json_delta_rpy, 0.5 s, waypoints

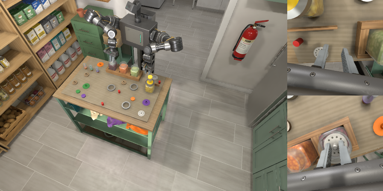R 440 -80 141, 26 0 -97, 0 -100 0, 19. L 387 306 115, 0 0 -100, -12 -99 0, 32. Base. Camera 1414 881 1341, -51 -31 -80, -51 86 -1

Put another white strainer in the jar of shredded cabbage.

{"right": {"position": {"x": -0.5, "y": 0.9, "z": 29.4}}, "left": {"position": {"x": 0.1, "y": 0.3, "z": -0.2}}, "base": {"forward": -0.1, "left": 0.0, "turn_left": 0.0}}
